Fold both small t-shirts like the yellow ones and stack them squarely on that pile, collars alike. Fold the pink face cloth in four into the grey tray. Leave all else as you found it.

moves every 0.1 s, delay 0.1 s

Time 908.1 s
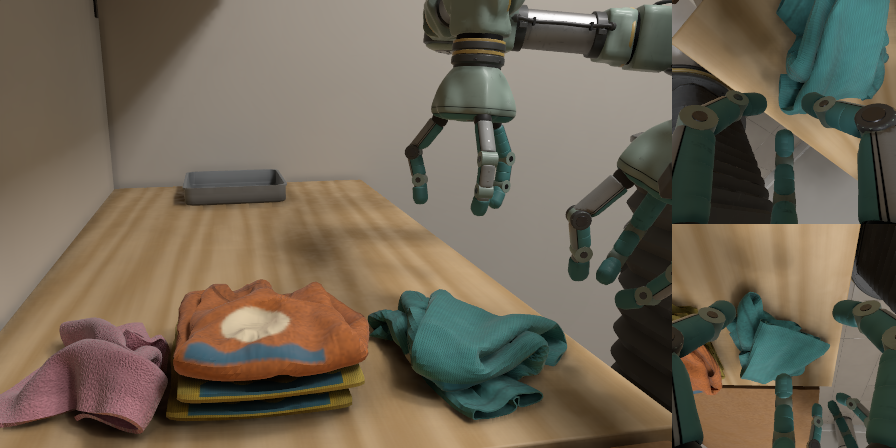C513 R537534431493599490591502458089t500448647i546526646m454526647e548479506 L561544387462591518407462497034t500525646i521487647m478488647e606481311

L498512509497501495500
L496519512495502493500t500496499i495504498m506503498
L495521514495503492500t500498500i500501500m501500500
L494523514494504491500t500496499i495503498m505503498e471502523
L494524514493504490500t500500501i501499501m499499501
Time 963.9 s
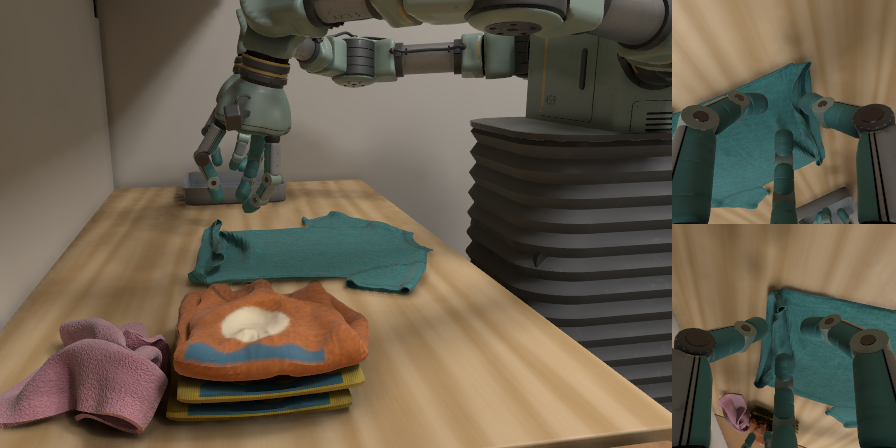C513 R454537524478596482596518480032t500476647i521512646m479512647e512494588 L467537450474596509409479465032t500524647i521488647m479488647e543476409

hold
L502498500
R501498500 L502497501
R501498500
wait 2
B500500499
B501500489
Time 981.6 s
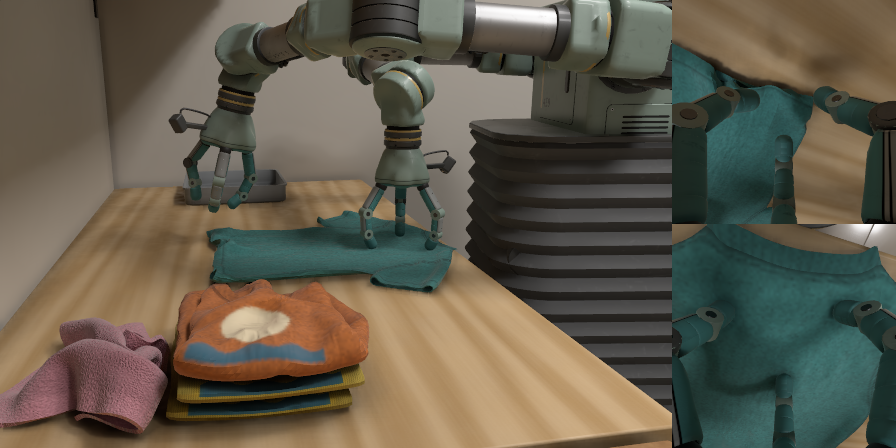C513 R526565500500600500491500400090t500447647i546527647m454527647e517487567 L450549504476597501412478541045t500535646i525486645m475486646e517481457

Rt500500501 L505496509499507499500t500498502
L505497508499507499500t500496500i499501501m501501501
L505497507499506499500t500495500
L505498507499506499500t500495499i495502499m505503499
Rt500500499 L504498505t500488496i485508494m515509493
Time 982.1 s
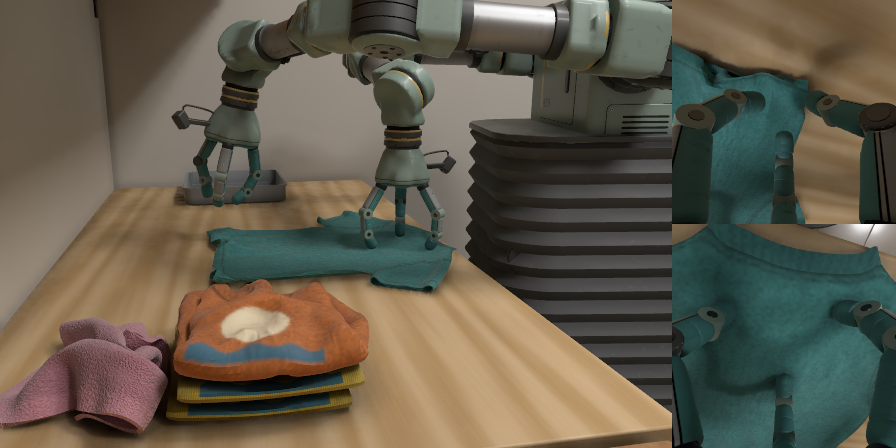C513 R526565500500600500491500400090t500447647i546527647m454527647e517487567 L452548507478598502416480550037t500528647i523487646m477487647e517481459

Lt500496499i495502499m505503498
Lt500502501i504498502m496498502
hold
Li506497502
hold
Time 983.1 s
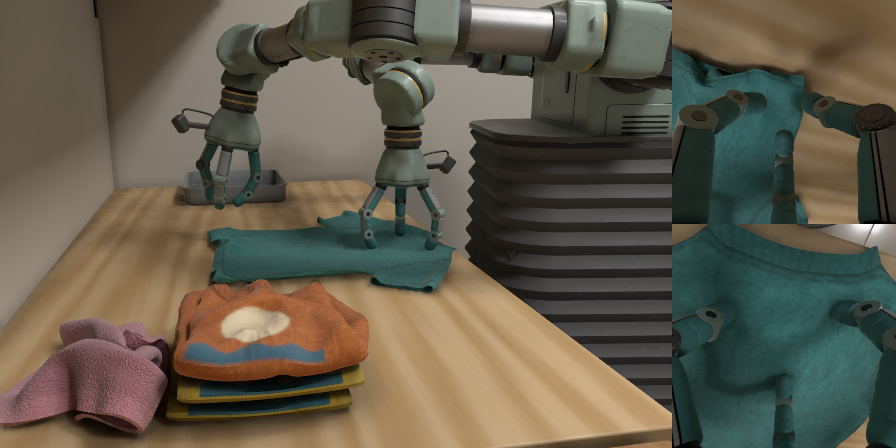C513 R526565500500600500491500400090t500447646i546527646m454527647e517487567 L452550509480598503417481553034t500525646i522487647m478488647e517482461

Rm500500501 L495521504503499499500
L496522504503498499500
L497521504503498499500
L498518503
Rt500500501 L500516502
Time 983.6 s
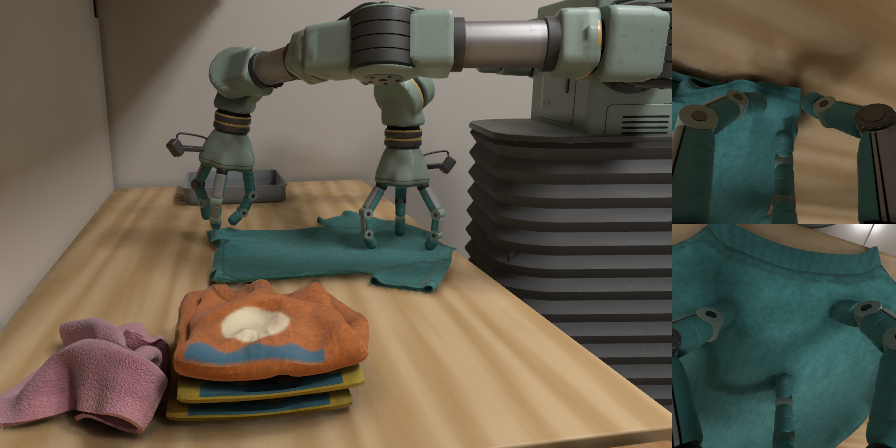C513 R526565500500600499491499400090t500447646i546527647m454527647e517487567 L449559511481598506416481550034t500525646i522487647m478488647e516489465

Rm500499500 L501511501
hold
L501502500
hold
hold
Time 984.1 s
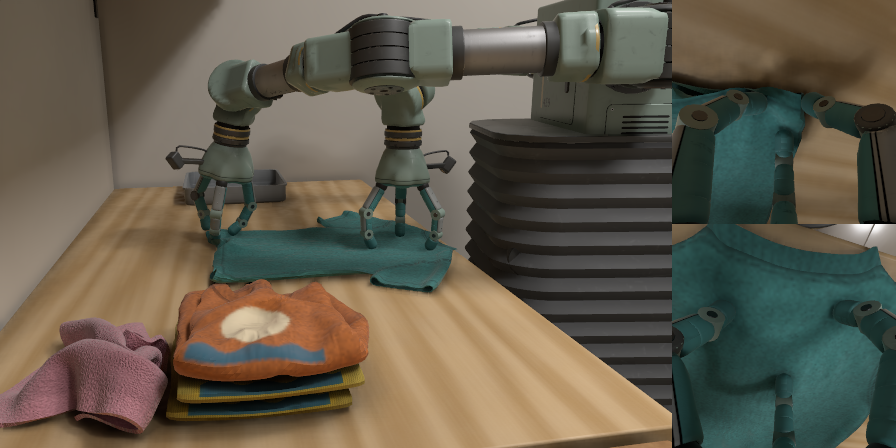C513 R526565500500600500491500400090t500447647i546527646m454526647e517487567 L449563512481598507415480550034t500525646i522488647m478488647e516493466

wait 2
L502500500
Rt500500499 L502501500
L501502500
L501503500
L501503500
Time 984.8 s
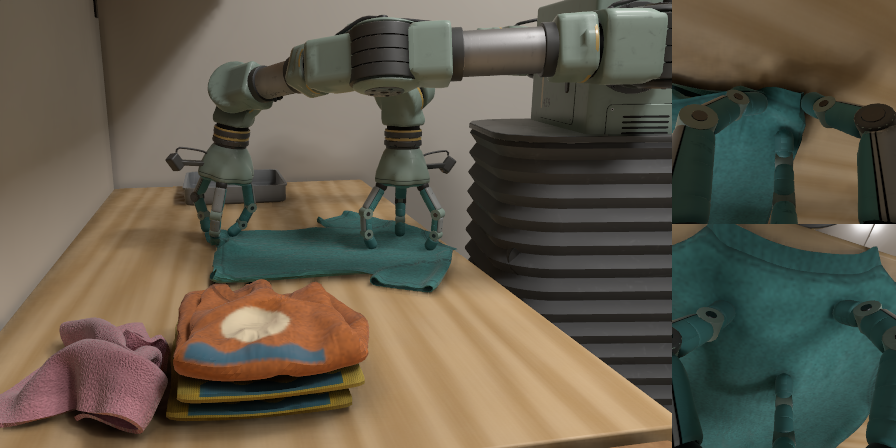C513 R526565500500600500491500400090t500447646i546527646m454526647e517487567 L449564512481598507415480550034t500525646i522488646m478488647e516493467

L501503500t500497500i498501500m502501500
Rm501500500 Lt500494498i492504497m508505497
Lt500498500i498501500m502501500
R501503501i501499501 Lt500492497i490505496m510505496
Rt500500501 Lt500486494i483510491m517510491
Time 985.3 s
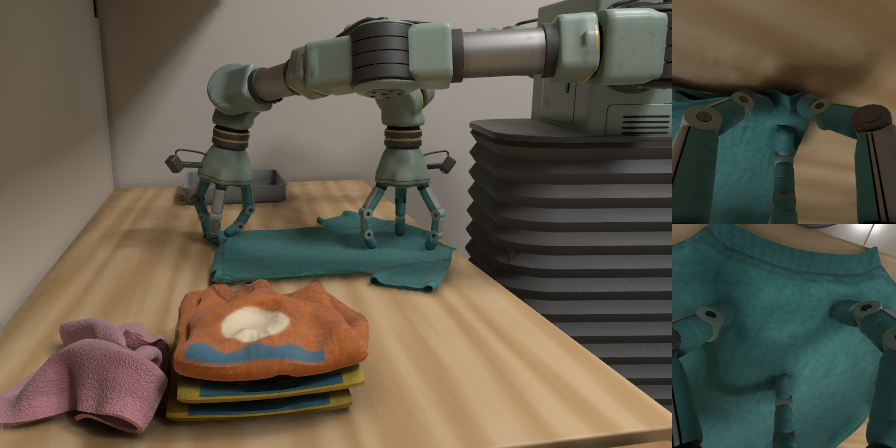C513 R526565500500600500491499400090t500447646i546527646m454527646e517487567 L449565512481598507415481550024t500521646i517490645m483490645e516494468

R501502501 Lt500484493i482510490m519511490
L501501500t500493498i492505496m509505496
L501501500t500500501i500500502m500500501
L501502500t500501502i503499503m498499502
L501502500t500502502i504498503m496498503
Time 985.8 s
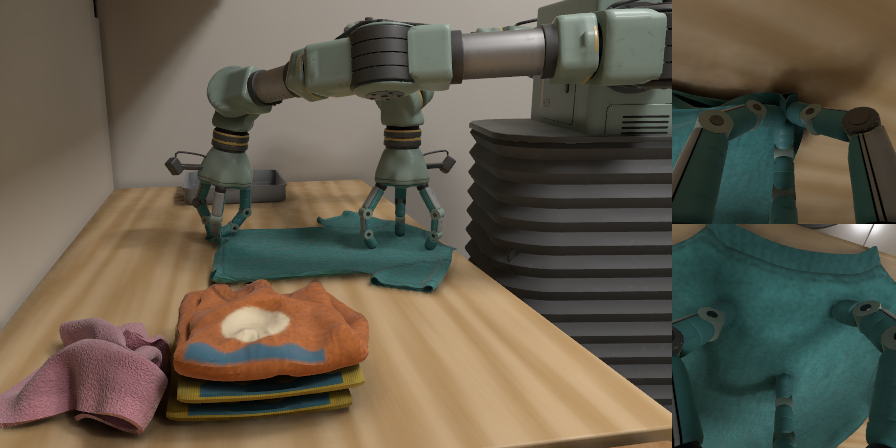C513 R526565500500600500491500400090t500447647i546527647m454527646e517487567 L449566512481598507415481550002t500512643i506496641m494496641e516494468

L501502500t500502502i504498503m496498503
Ri501499500 L501503500t500502501i505497503m495497503
Rt500500499 Lt500508502i512493505m488493505
L502503500t500509502i516491506m484491506
Rt500499499 L502499500i518490506m482490506
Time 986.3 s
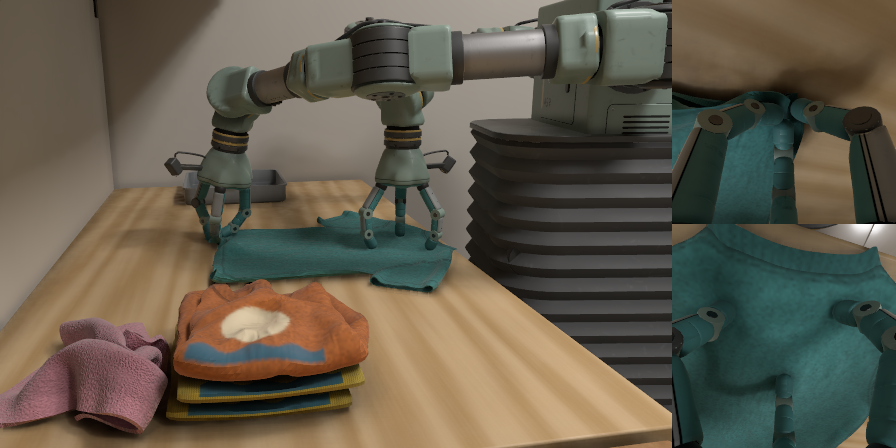C513 R526565500500600500491500400090t500447647i546527647m454527646e517487567 L448566512481598507415480550009t500518646i509494642m491495642e517495468

Li518490506m482490506
Li516491505m482490505
Li514492505m485492505
Rt500500501 Li513493504m486493505
hold
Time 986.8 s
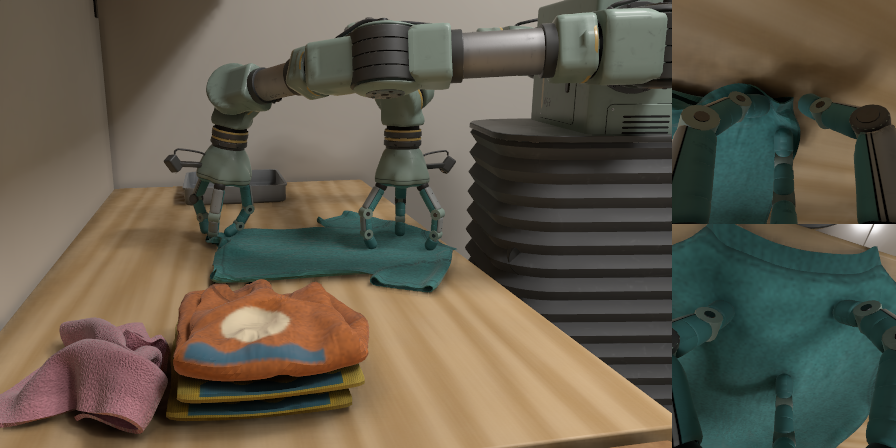C513 R526565500500600499491499400090t500447646i546527647m454527646e517487567 L448564512481598507415480550030t500523647i520488646m480488646e517494468

Lt500495500i501500502m498500502
Rm501499500 Li498502501m502501501
R501503501 L502503499t500495500i497502501m502502501
Lt500495500i496502501m503501501
R501502501 L502503500t500495500i496501501m503501501
Rt500501499 Lt500495500i496502501m503501501
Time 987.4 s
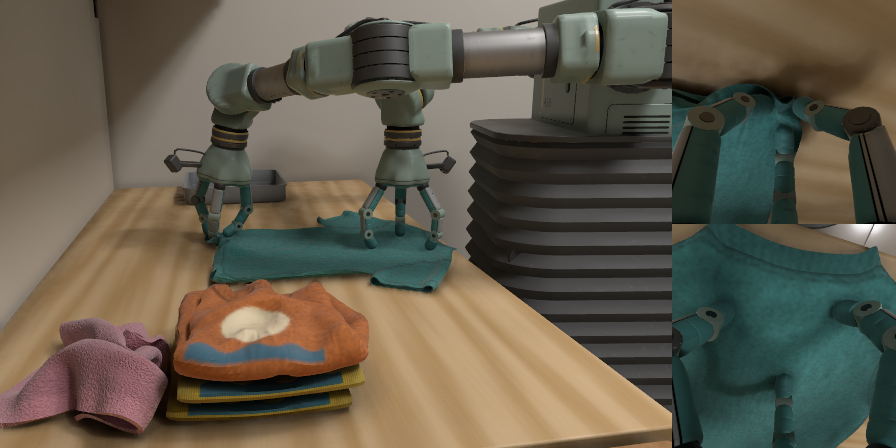C513 R526565500500600500491500400090t500447647i546526647m454526646e517487567 L448564512481598507415480550020t500517647i517491646m483491646e517494468

Lt500495500i496502500m504501501
R501503501t500501500 L502502500t500495500i495502500m504501501
Lt500495500i495501500m504502500
Lt500494500i495501500m504502500
R501502501t500499500m501499501 Lt500494499i495501500m504502500
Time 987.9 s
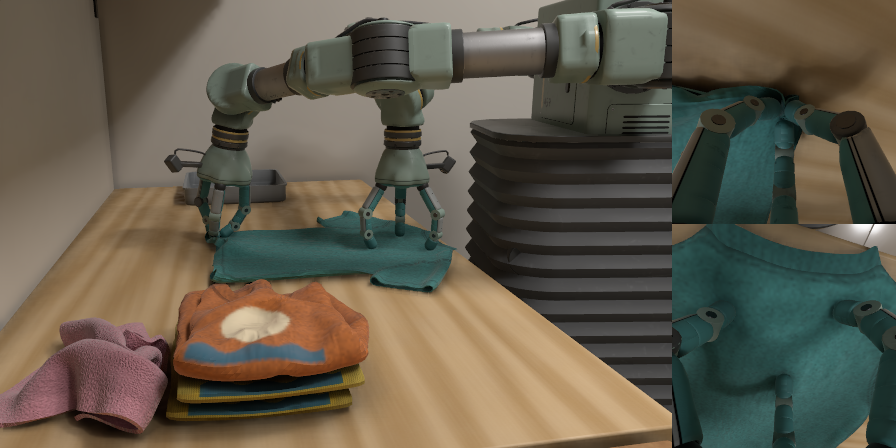C513 R526565500500600499491499400090t500447646i546527647m454526646e517487567 L448565512481598507415480550006t500509647i511495646m489494646e517494468

Lt500493499i499500500m504502500
Lt500498499m505503500
Lm506503499
Lt500488494i487507493m512507493
Lt500478487i476513484m522513483
Lt500470479i467519472m531518471
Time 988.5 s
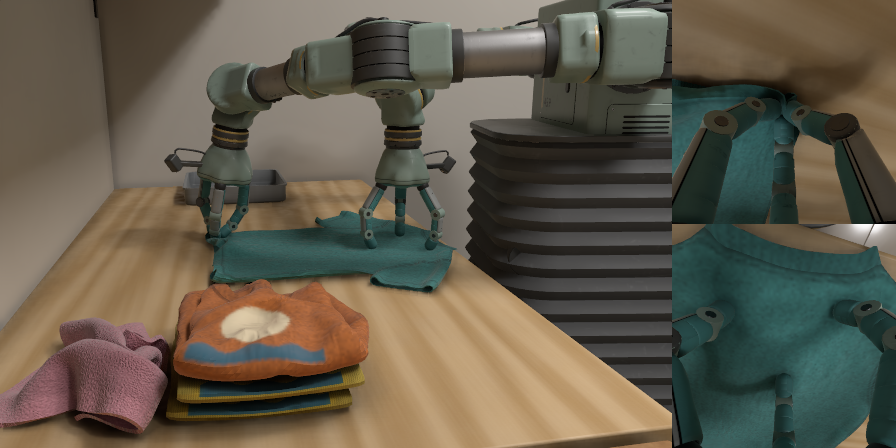C513 R526565500500600499491499400090t500447646i546526647m454526647e517487567 L448564512481598507415480550002t500507648i510494647m493495647e516494468

Lm528518474
Lt500472480i468519473m526517475
Rt500501500m500500501
Rm500500501
Rm499500500
Rm500500499 L502503500
Ri500499500
Rt500500501
hold
Rm500500501
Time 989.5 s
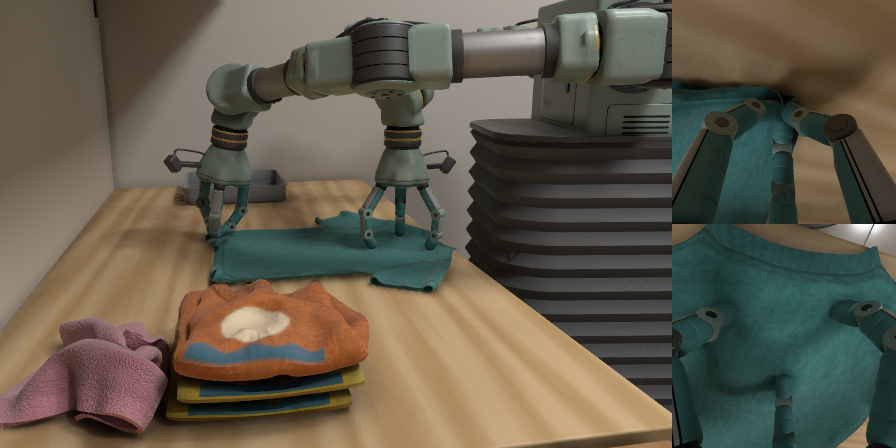C513 R526565500500600500491500400090t500447647i546527646m454527646e517487567 L448565512481598507415480550000t500505647i509494646m496496645e517494468

R501503501
hold
L503502502500500500500
R501502501 L503502503500500501500
Rt500500499i500499501 L503501505
L502500507500500502500
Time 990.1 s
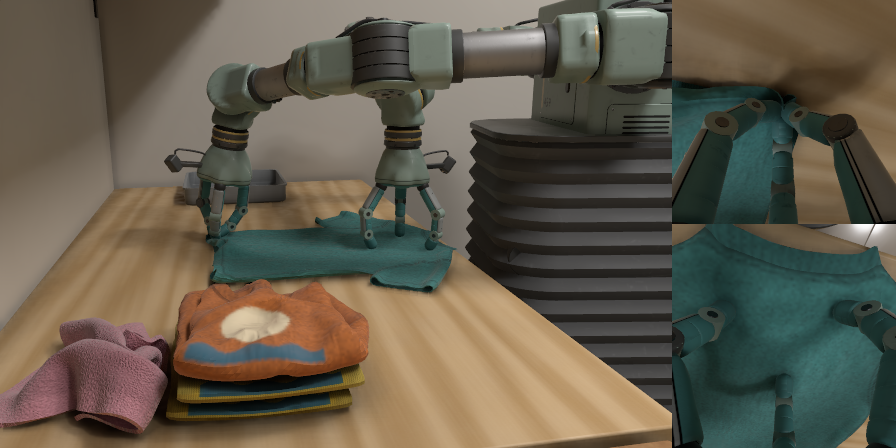C513 R526565500500600500491500400090t500447647i546527646m454527647e517487567 L448565512481598507415480549000t500505647i509494646m496496645e517494468

L502499509
L503499510500500502500
L503498510500500502500
L503497510500500503500
L502496509
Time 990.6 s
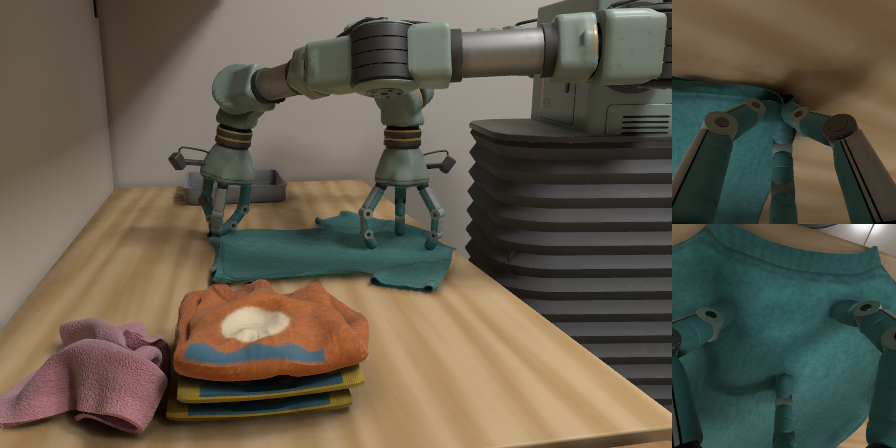C513 R526565500500600500491500400090t500447646i546527647m454527647e517487567 L448564515478597507416478549000t500505647i509494646m496496645e517494469

L502496508500500502500
L502497506499500502500
L502497505
Ri500499500 Lm525517477
L501498501500500501500
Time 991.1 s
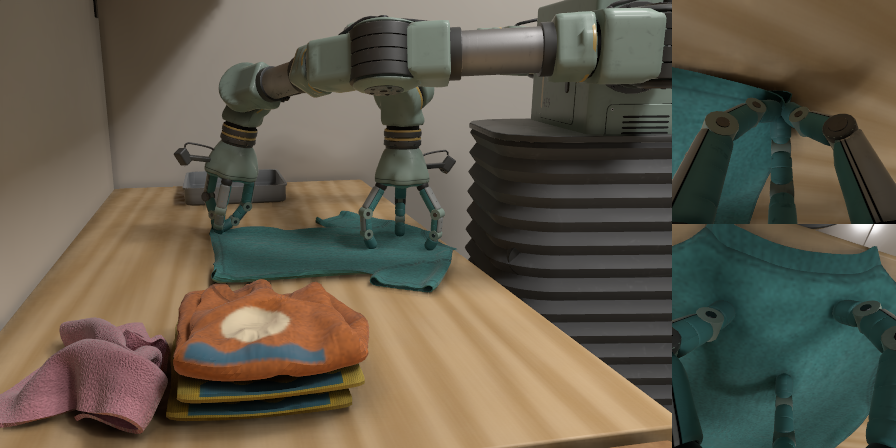C513 R526565500500600499491499400090t500447646i546527647m454527647e517487567 L449564519475597506417476550000t500505647i509495647m498496644e517493470

Lm524517477
hold
hold
hold
Rm500499500
Rt500500501
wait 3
R501494501
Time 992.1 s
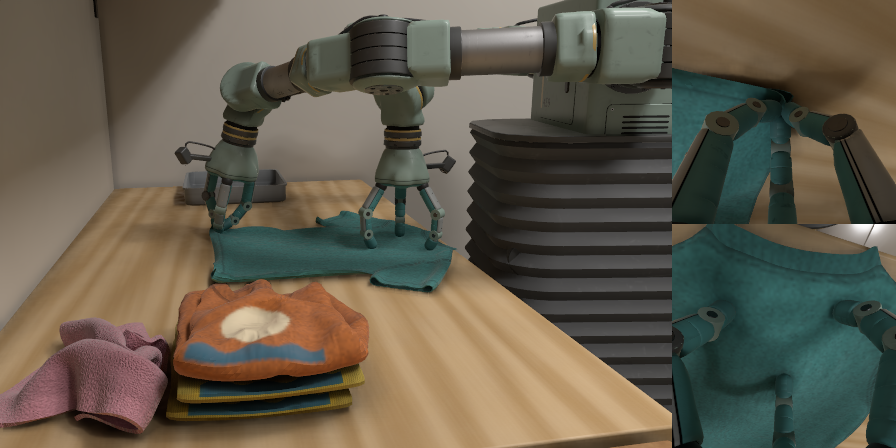C513 R526565500500600500491500400090t500447647i546527647m454526646e517487567 L449563519475597506417475550000t500505647i509495647m499495643e517493470

R501489501
R501483501
R502481501t500503499i498499500m502499500 L502499500
R501481502t500507499i491495499m509495499
R500483505t500502500i497499500m503499500
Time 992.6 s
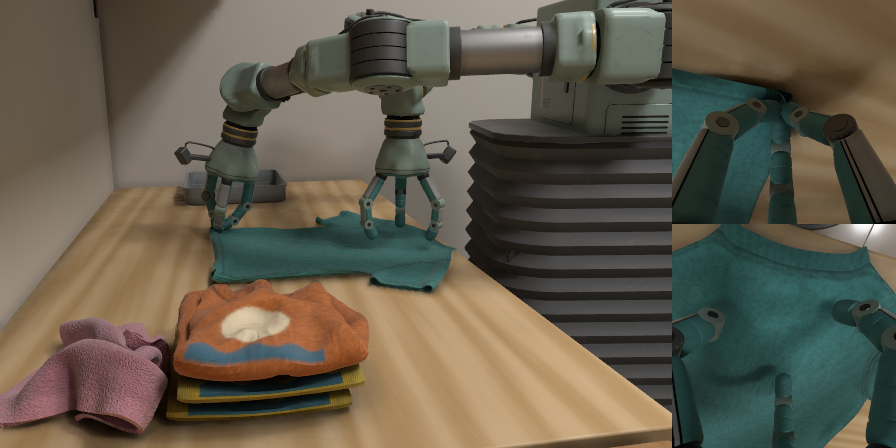C513 R526560500500600500491500400087t500449647i545525647m455525647e517483567 L449563519475597506417475550000t500505647i509495647m499495643e517493470

R498483510t500504500i495497500m506497500
R497483516t500513499i486492498m514492498
R495483523t500505500i497498500m503498500
R493483529t500505499i493497499m506497499
R492484535t500512497i485492496m515492496
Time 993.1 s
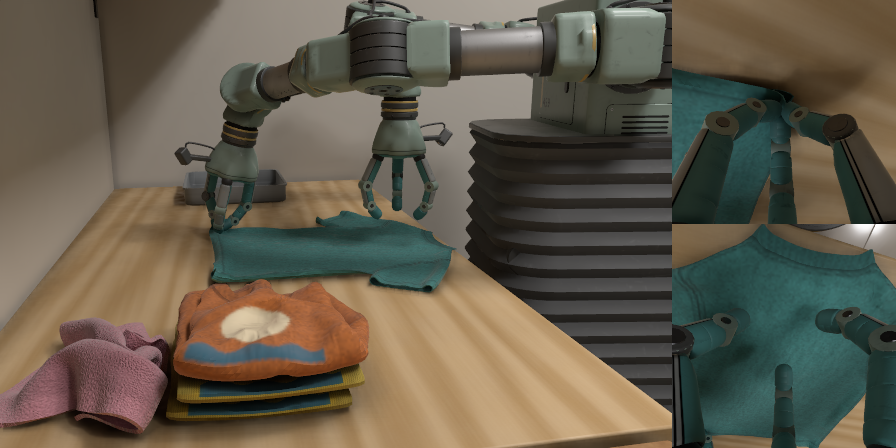C513 R525554506500600500491500400063t500459646i534519646m466519646e518477572 L449564519475597506417475550000t500505647i509495647m499495643e517493470

R491484539t500504501i497499501m503499501
R490486542t500502501
R490489544t500502501i497498501m502499501e509499545
R490493542t500503501i499499501m500499501e509504542
R490495539t500506499i492495498m507495498
